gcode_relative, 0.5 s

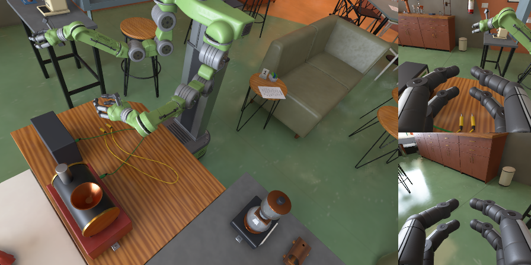R 661 -498 192, 65 -66 -38, -72 -70 0, 15, tips 18 -15 147, 18 15 146, -18 16 146, -18 -16 146. L 625 100 227, 18 -95 -25, -98 -19 2, 15, tips 18 16 146, 18 -16 147, -18 -16 147, -18 16 147. Base. Camera 892 786 942, -53 -36 -77, -72 67 19

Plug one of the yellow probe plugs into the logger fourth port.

T2 G91 G1 X-1.2 Y11.4 Z-6.8 A2.9 B-0.5 C-0.1 S15.7
